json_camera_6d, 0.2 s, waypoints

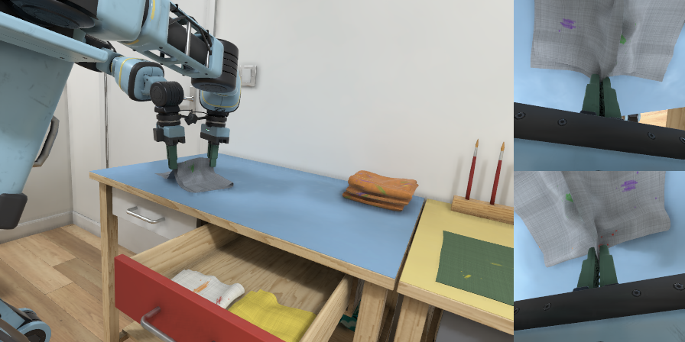R -147 -27 1010, -12 97 21, -58 -24 78, 4. L -254 -19 932, 0 96 29, 57 24 -78, 3. Base. Camera 1058, 9 -97 -23
{"right": {"position": [-0.147, -0.027, 1.010], "rotation": [-0.806, 0.025, -0.591, -0.579, -0.241, 0.779], "gripper": 0.004}, "left": {"position": [-0.254, -0.019, 0.932], "rotation": [0.819, -0.167, 0.550, 0.574, 0.241, -0.782], "gripper": 0.003}, "base": [0.000, 0.000, 0.000]}

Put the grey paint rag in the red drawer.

{"right": {"position": [-0.147, -0.040, 1.005], "rotation": [-0.802, 0.033, -0.597, -0.586, -0.239, 0.774], "gripper": 0.003}, "left": {"position": [-0.254, -0.032, 0.928], "rotation": [0.814, -0.169, 0.556, 0.581, 0.241, -0.777], "gripper": 0.000}, "base": [0.000, 0.000, 0.000]}
